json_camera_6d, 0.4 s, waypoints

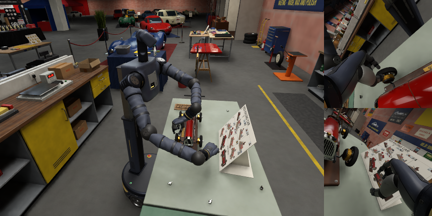R 305 279 1122, 36 53 76, 56 -78 28, 35, tips 15 13 124, 14 81 126, 6 43 74, -10 40 66, -22 39 59. L 104 171 1257, -8 96 28, 99 12 -11, 9, tips 15 -30 124, 15 -64 126, 7 -44 65, -10 -40 58, -22 -39 52. Base. Camera 892, -3 -87 -49
{"right": {"position": [0.305, 0.279, 1.122], "rotation": [-0.747, -0.323, 0.581, 0.557, -0.781, 0.282], "gripper": 0.035, "thumb": [0.015, 0.013, 0.124], "index": [0.014, 0.081, 0.126], "middle": [0.006, 0.043, 0.074], "ring": [-0.010, 0.040, 0.066], "little": [-0.022, 0.039, 0.059]}, "left": {"position": [0.104, 0.171, 1.257], "rotation": [0.140, -0.270, 0.953, 0.987, 0.118, -0.111], "gripper": 0.009, "thumb": [0.015, -0.030, 0.124], "index": [0.015, -0.064, 0.126], "middle": [0.007, -0.044, 0.065], "ring": [-0.010, -0.040, 0.058], "little": [-0.022, -0.039, 0.052]}, "base": [0.000, 0.000, 0.000]}

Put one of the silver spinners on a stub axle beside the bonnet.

{"right": {"position": [0.305, 0.279, 1.122], "rotation": [-0.747, -0.323, 0.581, 0.557, -0.781, 0.282], "gripper": 0.035, "thumb": [0.015, 0.013, 0.124], "index": [0.014, 0.081, 0.126], "middle": [0.006, 0.043, 0.074], "ring": [-0.010, 0.041, 0.066], "little": [-0.021, 0.040, 0.059]}, "left": {"position": [0.104, 0.137, 1.247], "rotation": [0.140, -0.271, 0.952, 0.987, 0.118, -0.111], "gripper": 0.009, "thumb": [0.015, -0.030, 0.124], "index": [0.015, -0.065, 0.126], "middle": [0.006, -0.044, 0.072], "ring": [-0.010, -0.040, 0.063], "little": [-0.021, -0.039, 0.058]}, "base": [0.000, 0.000, -0.001]}
